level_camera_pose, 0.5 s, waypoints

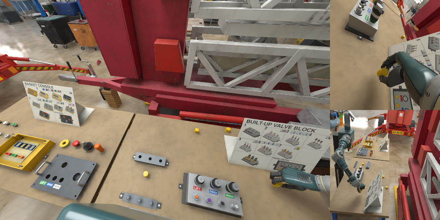R 563 657 84, 0 100 1, -85 0 53, 19, tips 15 29 124, 24 63 125, 5 64 125, -9 40 60, -21 39 55. Base. Camera 732, 0 76 66, 100 1 0
R641664271500600501415500553019t500500500i500500500m500500500r500500500l500500500 B500500500

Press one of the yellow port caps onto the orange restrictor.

R614649259500600500403500525004t501520494i498489496m500491497r499502497l500502496
